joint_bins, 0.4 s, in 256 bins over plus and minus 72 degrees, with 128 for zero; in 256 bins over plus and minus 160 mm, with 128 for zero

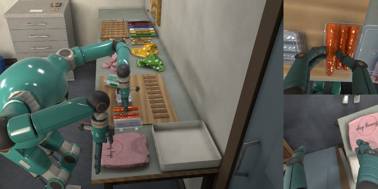R joints 152 98 -103 101 -69 99 122, 475 -380 221, 0 0 -100, 0 100 0, 126, tips 0 -75 146, 12 74 147, -12 74 147. L joints 115 65 -75 119 -87 86 5, 459 129 59, 4 0 -100, 27 -96 1, 23, tips 0 21 145, 12 -19 147, -12 -19 146. Torso joints 326. Base. Camera 695 -1035 933, -10 83 -55, 99 14 2

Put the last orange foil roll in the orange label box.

128 128 128 128 128 128 128 255 128 128 128 128 128 128 128 128 128 127 128 128 127 128 128 127 60 128 136 129 128 121 130 128 121 129 128 128 128 128
